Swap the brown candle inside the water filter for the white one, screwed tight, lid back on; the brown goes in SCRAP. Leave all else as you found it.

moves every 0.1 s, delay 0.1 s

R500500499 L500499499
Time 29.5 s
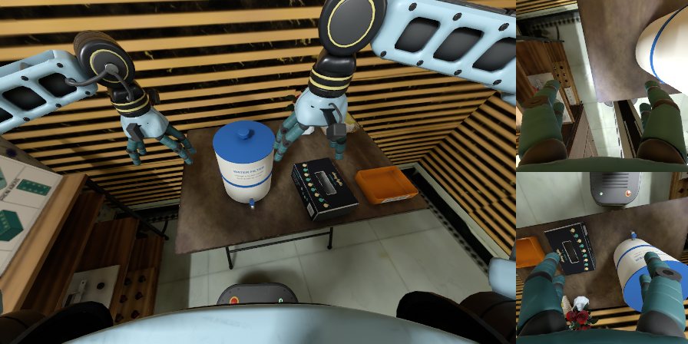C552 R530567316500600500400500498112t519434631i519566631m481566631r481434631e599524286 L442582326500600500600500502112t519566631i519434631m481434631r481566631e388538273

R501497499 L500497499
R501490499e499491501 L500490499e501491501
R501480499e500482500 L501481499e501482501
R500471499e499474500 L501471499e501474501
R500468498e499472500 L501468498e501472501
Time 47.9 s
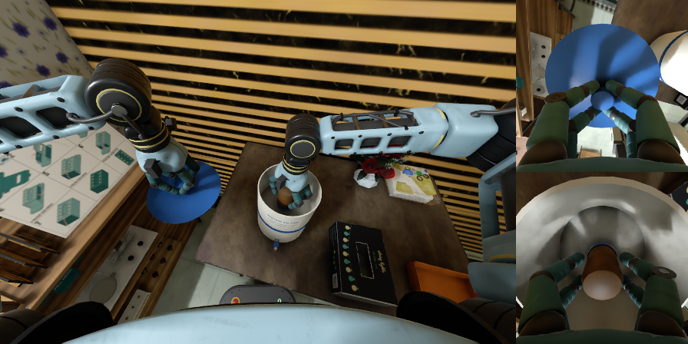C552 R524610313500600500552500414047t519469631i519532631m481532631r481468631e596539294 L457585306500600500600500502007t519512630i519489630m481493630r481507630e388536273

R500500499500575500500 Li502522488m502511495r502488494
R500500499500576500500e499497500 Li502522488m502511495r502488494
R501499499500576500500 Li502522488m503511495r502488494
R501499498500576500500 Li502522488m503511495r502488494
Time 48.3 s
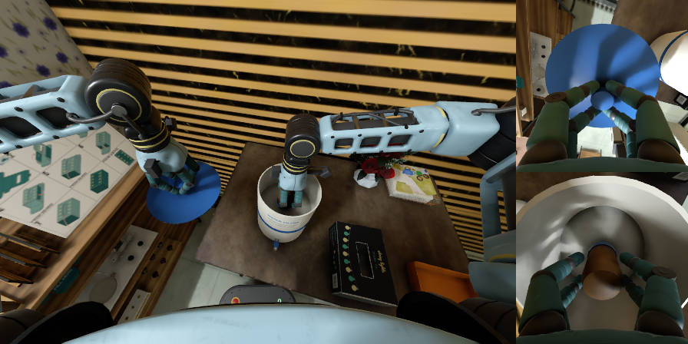C552 R524611313500600500475500403047t519469631i519532631m481532631r481468631e596538294 L457585306500600500600500502007t519512630i519489630m481493630r481507630e388536273

R501499498500576500500e498496500 Li502522488m503511495r503488494
R500500498500576500500 Li502522488m503511495r503488494
R500500499500576500500 Li502522488m503511495r503488494
R500500499501576500500e498495500 Li502522488m503511495r503488494
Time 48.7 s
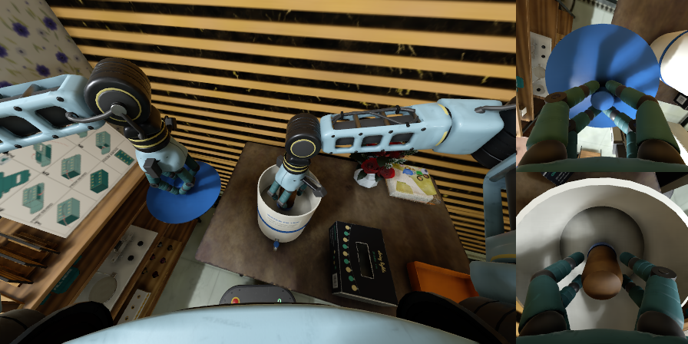C552 R524610313500600500413500452047t519469631i519532631m481532631r481468631e596537294 L457584306500600500600500502007t519512630i519489630m481493630r481507630e388536273

R500499499501576500500 Li502522488m503511495r503488494
R501499499500576500500 Li502522488m503511495r503488494
R501499499500576500500e498495500 Li502522488m503511495r503488494
R501500499500576500500 Li502522488m503511495r503488494
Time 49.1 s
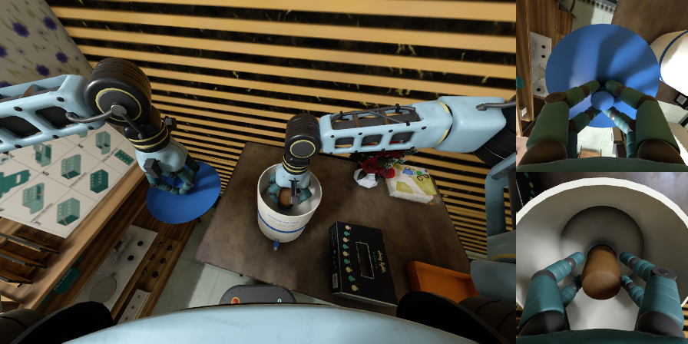C552 R524610313500600500405500530047t519469631i519532631m481532631r481468631e596536293 L457584306500600500600500502007t519512630i519489630m481493630r481507630e389536273

R501500499500576500500 Li502522488m503511495r503488494
R500500499500576501500e497496500 Li502522488m503511495r503488494
R500499499501576501500 Li502522488m503511495r503488494
R500499499501574500500t500505500i500495501m500495501r500506500 Li502522488m503511495r503488494
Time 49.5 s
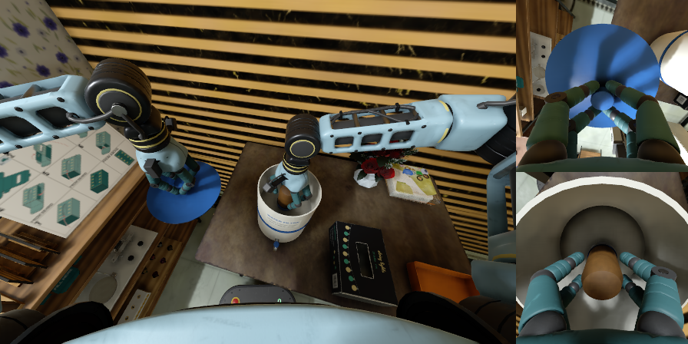C552 R524611313500600500456500590047t519469631i519532631m481532631r481468631e595534293 L457585306500600500600500502007t519512630i519489630m481493630r481507630e388536273

R501499499500567500500e497495500 Li502522488m503511495r503488494
R501500499500556500500t500505500i500495500m500495500 Li502522488m503511495r503488494
R501500499500540500500t500505500i500495500m500494500r500506500 Li502522488m503511495r503488494
R500500499500526500500t500505500i500494500m500494500r500506500 Li502522488m503510495r503488494
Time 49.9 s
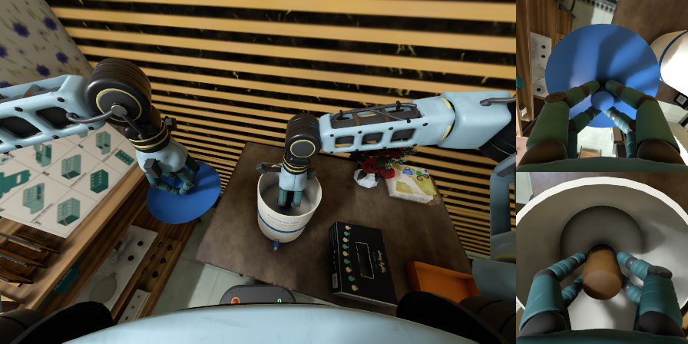C552 R524610313500600500524500597038t519473631i519527631m481527631r481473632e595533293 L457585306500600500600500502007t519512630i519489630m481493630r481507630e388536273

R500499499500514500500t499500500r500501500 Li502522488m503510495r503488494
Rt500505499i500492498m500492498r500508498 Li502522488m503511495r503488494
Rt500515495i500479492m500478492r500522492 Li502522488m503511495r503488494
Rt500524490i500467484m500467484r500535483 Li502522488m503510495r503488494
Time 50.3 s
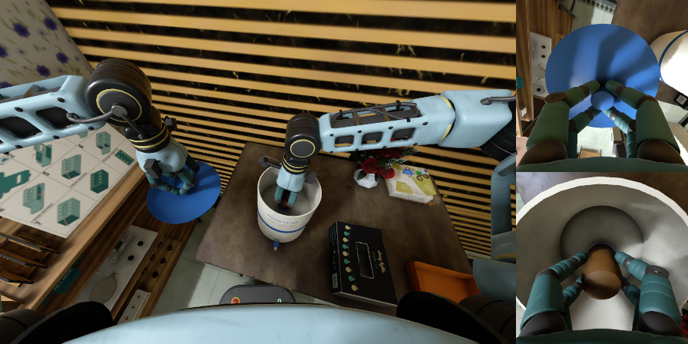C552 R524610313500600500540500592034t519475631i519524631m481524632r481475632e595533293 L457585306500600500600500502007t519512630i519489630m481493630r481507630e388536273

Rt500525489i500465482m500465482r500537481 Li502522488m503510495r503488494
Rm500466483 Li502522488m503510495r503488494
Rt499522491 Li502522488m503510495r503488494
Li502522488m503510495r503488494
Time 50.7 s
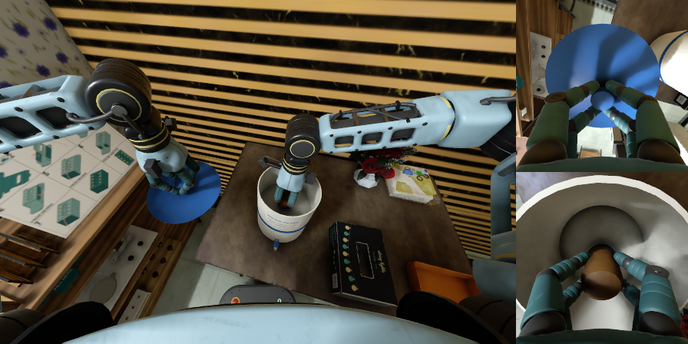C552 R524611313500600500540500592030t520477630i519523631m481523631r481477631e594533293 L457585306500600500600500502007t519512630i519489630m481493630r481507630e388536272

Li502522488m503510495r503488494
R499498499 Li502522488m503510495r503488494
Li502522488m503510495r503488494
Li502522488m503510495r503488494
Li502522488m503510495r503488494
Li502522488m503510495r503488494
Li502522488m503510495r503488494
Li502522488m503510495r503488494
R499497499500494500500 Li502522488m503510495r503488494
R499497499500483500500 Li502522488m503510495r503488494
R499497499500465500500e501501500 Li502522488m503510495r503488494
